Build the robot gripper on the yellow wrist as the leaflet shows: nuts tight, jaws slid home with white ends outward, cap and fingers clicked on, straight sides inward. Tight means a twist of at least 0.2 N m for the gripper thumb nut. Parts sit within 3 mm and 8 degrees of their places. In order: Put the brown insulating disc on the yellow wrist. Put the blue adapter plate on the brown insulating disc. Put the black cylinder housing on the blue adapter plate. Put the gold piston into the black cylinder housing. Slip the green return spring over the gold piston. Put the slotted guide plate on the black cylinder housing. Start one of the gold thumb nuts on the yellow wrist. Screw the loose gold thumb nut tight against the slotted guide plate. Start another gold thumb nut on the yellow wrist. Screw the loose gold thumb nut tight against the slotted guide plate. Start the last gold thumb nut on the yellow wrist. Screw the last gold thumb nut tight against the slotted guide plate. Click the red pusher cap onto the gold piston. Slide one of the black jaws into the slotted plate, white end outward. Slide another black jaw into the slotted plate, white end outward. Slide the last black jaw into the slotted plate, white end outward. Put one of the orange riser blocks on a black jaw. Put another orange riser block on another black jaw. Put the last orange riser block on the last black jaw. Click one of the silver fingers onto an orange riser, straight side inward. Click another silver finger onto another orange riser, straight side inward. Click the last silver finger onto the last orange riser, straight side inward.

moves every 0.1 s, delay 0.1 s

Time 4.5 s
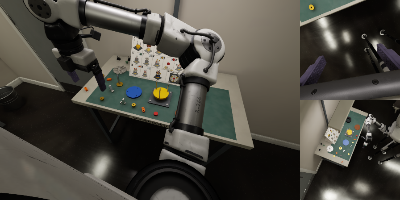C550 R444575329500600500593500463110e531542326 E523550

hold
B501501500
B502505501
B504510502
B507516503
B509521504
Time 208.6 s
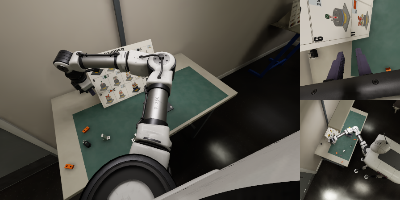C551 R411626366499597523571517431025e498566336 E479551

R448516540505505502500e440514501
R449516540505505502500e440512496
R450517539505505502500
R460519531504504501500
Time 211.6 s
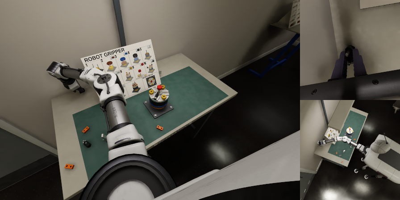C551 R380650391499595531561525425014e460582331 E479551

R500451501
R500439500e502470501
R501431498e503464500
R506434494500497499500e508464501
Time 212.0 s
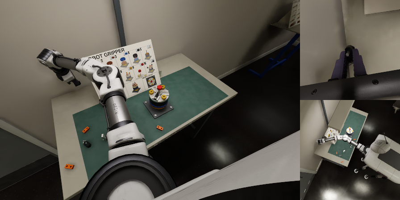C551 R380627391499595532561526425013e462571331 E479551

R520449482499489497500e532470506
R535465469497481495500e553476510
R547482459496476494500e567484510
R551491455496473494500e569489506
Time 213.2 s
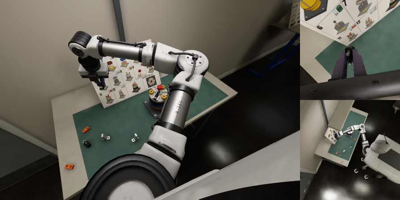C551 R442608360491598518598505521013e535560325 E479551

R570497501498467497500e554514466
R570497502498468497500e550516464
R570496502499468498500e544516463
R569496502499468498500e540516462
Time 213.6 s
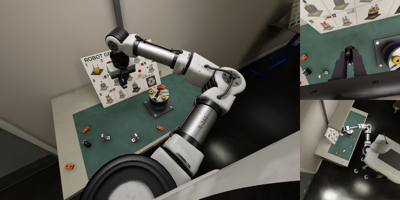C551 R470606361488599512579502561013e555566311 E479551

R569496502500467499500e535516462
R569496502500467499500e530516464
R570496501500468500500e524514467
R569497501501468500500e520511469
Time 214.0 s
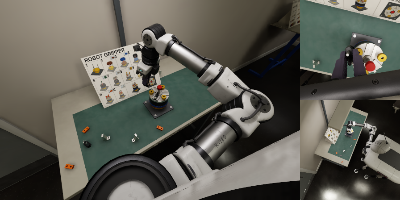C551 R498605362484599506544502590013e568573297 E479551

R569498501501468500500e518504469
R566502501501469501500e515495471
R553521501501475501500e511505478
R536541501501483501500
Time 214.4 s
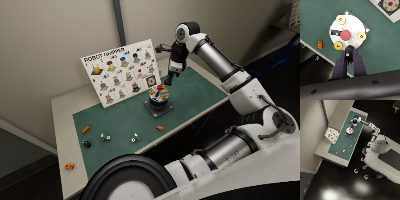C551 R524606363481598500504501600013e574574286 E479551

R517545501501491500500
R505536501e502518494
R500519500
hold
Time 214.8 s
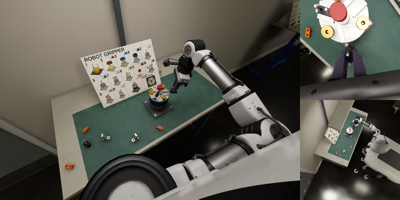C551 R528621364481598499496500600013e576582283 E479551

hold
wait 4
R499499500
hold
hold
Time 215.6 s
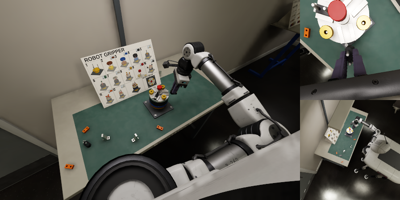C551 R528621364481598499496500600013e576582283 E479551

hold
R500499500497500500500
R499498501494500501500
R497500501495500501500
R496504500
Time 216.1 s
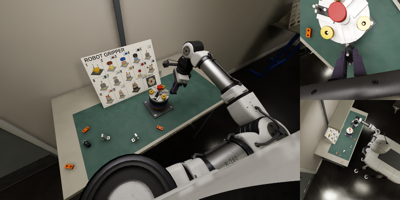C551 R528621364480598495497505600013e574581286 E479551

R496505499
R497504500
R498502500
R498501500
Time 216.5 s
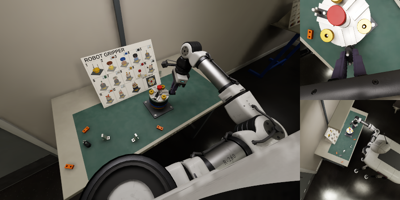C551 R526622364480598494496505600013e574582286 E479551

R496500500
R492500500
R488500500
R486500500
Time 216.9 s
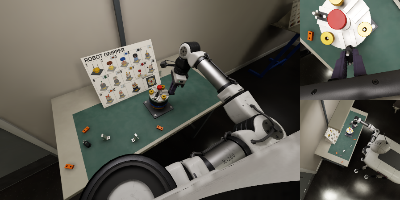C551 R524622364480598494497505600013e574583287 E479551

R484500500
R484500500e497498506
R487500500e497497506
R492500500e498497504
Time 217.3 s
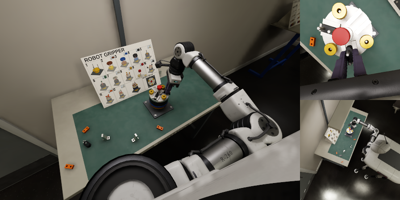C551 R518623364480598494496506600013e572582290 E479551

R496500500
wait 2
R498500500500500500510
R498500500500500500509
hold
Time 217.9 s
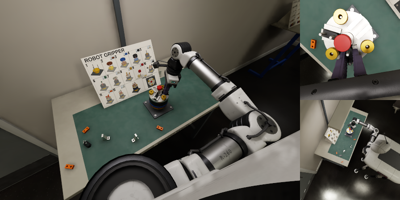C551 R517623364481598494497506600013e572582290 E479551

hold
hold
hold
R501494500
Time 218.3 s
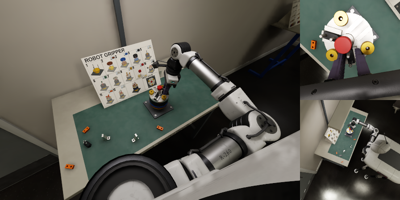C551 R516623363481598494497506600022e572582290 E479551

R500482500
R498465499
R496451497e498471504
R485455490499503499500e499458499
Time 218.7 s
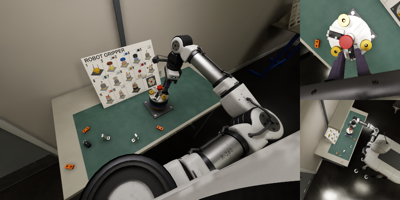C551 R515611363481598494496505600022e572576291 E479551

R467474479499506498500e498465499
R452497471499508497514e498480500
R447512468499508497500e496491505
R447519468499509497500e494496510
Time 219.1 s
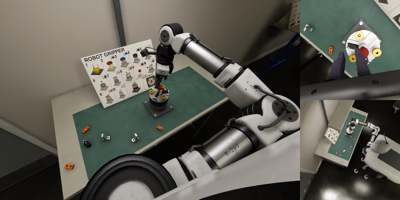C551 R499606353484599495506506600028e571565292 E479551

R447520467500509497500e492498514
R447520467500509497500e488496519
R447520467500508497500e483493524
R447520467499508497500e478492529
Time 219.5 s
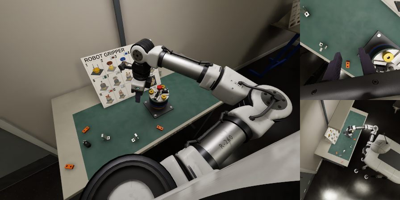C551 R479614339489599497519506598036e565563299 E479551

R447519467499509498500e472493533
R447519467500509498500e466492536
R447519467500509497500e459491539
R447520467500509497500e452492540
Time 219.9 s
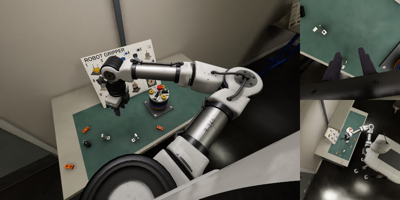C551 R458622325493600498531505595036e551559313 E479551

R447520467500509497500e445495540
R447520467501509498500e439496537
R447519467501508498500e433499534
R449520468500508498500e431503529
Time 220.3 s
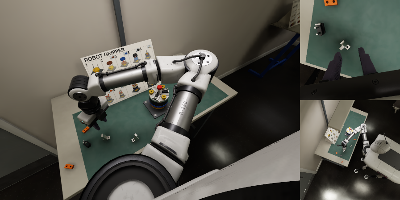C551 R437630311497600499543502590036e527557328 E479551

R450520469500508497500e429505524
R460522475500507498500e440508516
R476524484501504499500
R491520493
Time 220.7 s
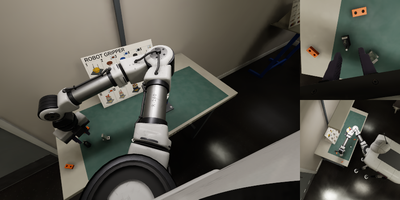C551 R421639301500600500551500586036e503560335 E479551

R498510498500501500500
hold
hold
hold
R500510501500499501500
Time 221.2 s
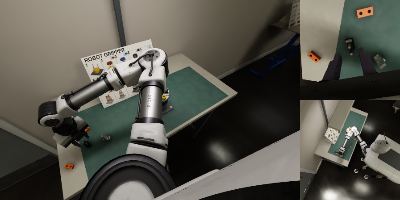C551 R421642301500600500552500586036e501562336 E479551

R500519501
R500524501
R500522500e497509502
R500515500
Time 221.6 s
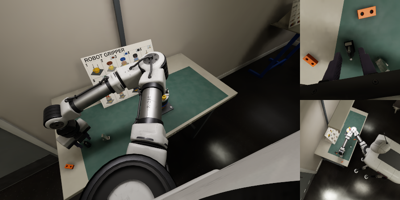C551 R421649301500600500551500586036e500567336 E479551

R500508500
hold
hold
hold
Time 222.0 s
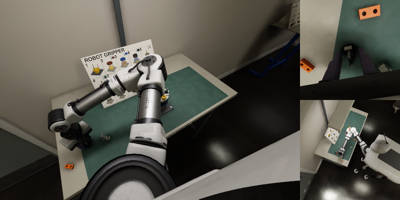C551 R421652301500600500551500586036e500567336 E479551

R500500500500500500464
hold
hold
hold
hold
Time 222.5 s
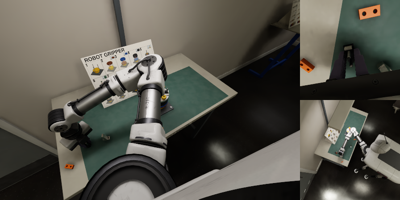C551 R421652301500600500551500586014e500568336 E479551

hold
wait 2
R501488500
R503475503
R512464512500502500500
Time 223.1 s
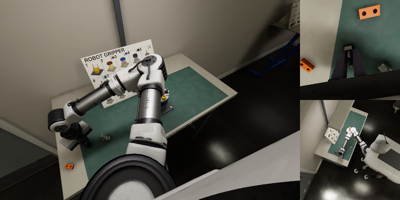C551 R421649301500600500551500586013e502565336 E479551

R523461523500504500500e537476489
R535468534500506500500e551478484
R541478540500507500500
R545486543500508500500
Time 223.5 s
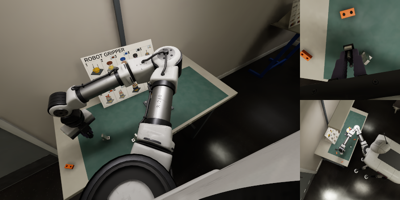C551 R431635311499600500556500583013e520557331 E479551

R546487544500508499500e550496477
R546487544500508499500e546493475
R545487544500508499500e541494475
R546487544500508500500e535496475
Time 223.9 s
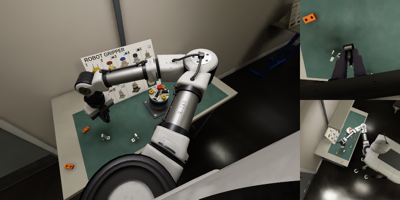C551 R449630329499600500565501576013e540556321 E479551

R546487543500508500500e531497476
R546487543501508500500e526498478
R545487543500508499500e521499482
R545487544500508499500e516499485
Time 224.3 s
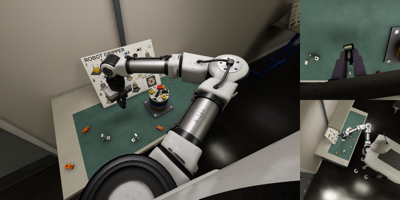C551 R467625347499600500573501569013e551555312 E479551

R545487544500507499500e512499488
R546487543501507500500e509498490
R545487543501508500500e507499493
R544489542500508499500e503500497
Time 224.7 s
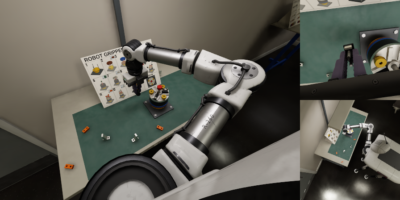C551 R484619365499600500579501561013e556555308 E479551

R541493539500507499500e500503501
R529504527500505499500e500506502
R515514515e501509502
R504514505e500507502
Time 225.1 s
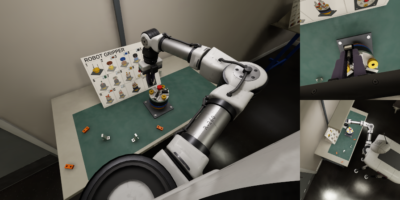C551 R498619378500600499585501553013e556557309 E479551

R500506501501500500500e501504500
Re501500499
hold
R500500500
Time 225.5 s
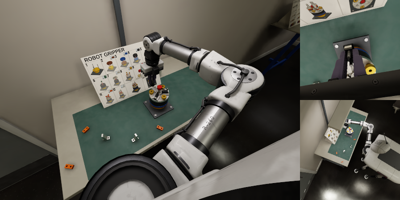C551 R499621379500600500585500553013e556558309 E479551

hold
hold
R500500500
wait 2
R501502499
R502504497
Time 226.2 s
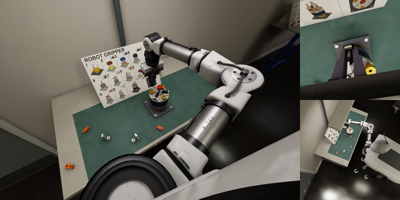C551 R499621379500600500585500553013e556558309 E479551

R502504496
R502503497
R501502498500500501500
R501502498
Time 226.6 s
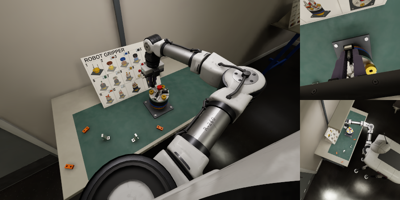C551 R500623378500600500585500553013e557559308 E479551

R502502496
R504502493
R506502489
R508502487
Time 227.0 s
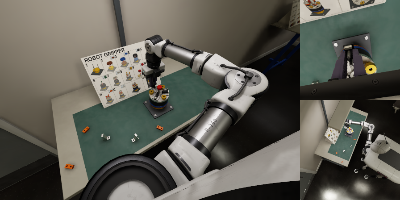C551 R501623376499600500585501553013e559559306 E479551

R508501486e509497488
R508501486e508495488
R507501489
R505501492
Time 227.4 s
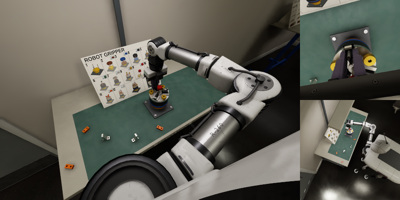C551 R504623371499600501585501553013e563557301 E479551

hold
hold
R501502499499500500510
R501502499500500500509
hold
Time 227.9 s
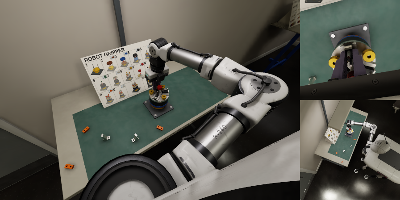C551 R505623370499600501585501553013e563558300 E479551

hold
hold
hold
R500497500
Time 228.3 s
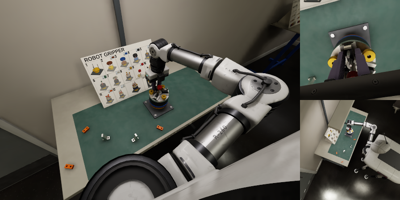C551 R505623370499600501585501553022e563558300 E479551

R500486500
R500471500
R500452500e495477497
R500442498500499500516e494471494
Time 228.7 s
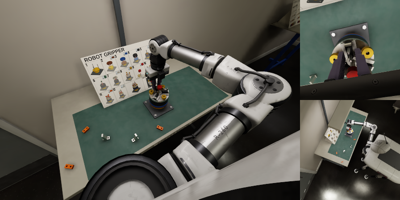C551 R505616370499600501584501553022e563553299 E479551

R502455484500495500500e502477485
R504481467499489500500e512491476
R506513455499485500500e521507470
R505536452500483500500e524518469
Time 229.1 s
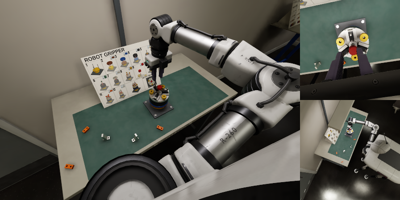C551 R506601361499600500579500562038e567548291 E479551

R505548450500482500500e524524468
R505550450499482500500e522524467
R506549449499482500500
R506550451499483500500
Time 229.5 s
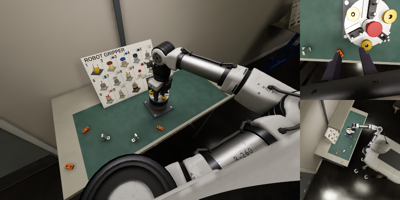C551 R509620341499600500561500579038e576558277 E479551

R504553458500486500500e512526474
R503556467500489500500e509524480
R502548480500493500500e505521490
R501536491e502520498
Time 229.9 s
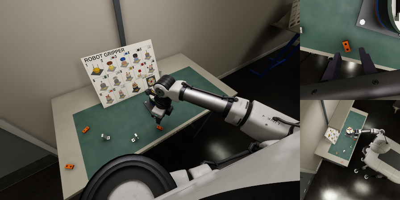C551 R511642326499600500546500589038e580568269 E479551

R500519498
R500508500
hold
hold
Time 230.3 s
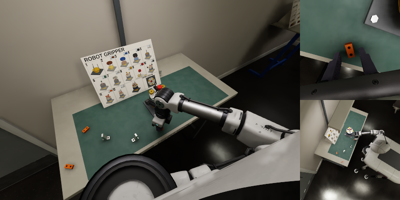C551 R511649325499600500545500589038e580571269 E479551

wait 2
R500508500500499499500
R499516500
R499516500
R499509500
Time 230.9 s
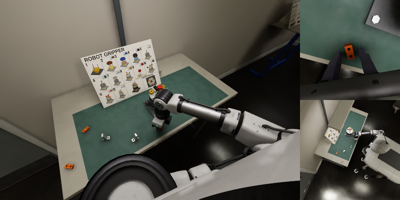C551 R511653325500600500544500590038e580574271 E479551

R500503500
hold
hold
R500500500500500500462
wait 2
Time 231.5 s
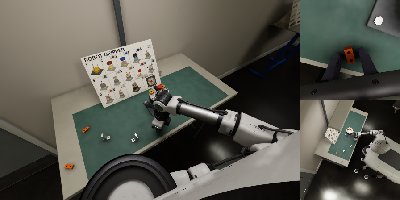C551 R511654325500600500544500590038e580574271 E479551

hold
hold
hold
hold
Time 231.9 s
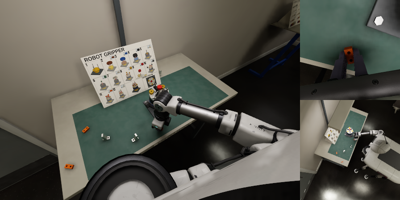C551 R511654325500600500544500590016e580574271 E479551

hold
R500486500
R500470501
R500452503e498472497
R500442508499502500500e497467499
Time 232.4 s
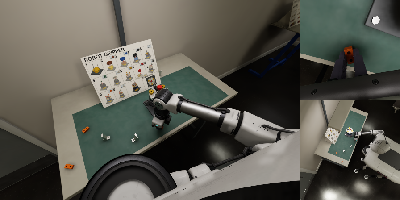C551 R511646325500600500544500590016e580568270 E479551

R498439521499507500500e494468509
R495444535500512500500e489473522
R494449546500516500500e485475532
R493454551500518500500e481477537
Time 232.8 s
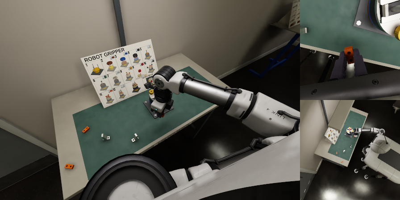C551 R509623335500600500554500584016e576557277 E479551

R493455553500518500500e479478537
R493456554500518500500e476477536
R494457555501519500500e473478535
R494465552501518500500e472482534
